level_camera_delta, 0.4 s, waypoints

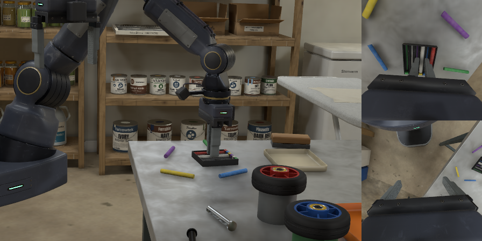R -217 165 1172, 0 100 0, 73 0 69, 110. L 94 406 1407, 0 100 0, -29 0 96, 14. Camera 430, 1 23 97, 100 -4 0

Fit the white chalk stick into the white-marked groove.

R500500500500500500500 L500504500500500500494
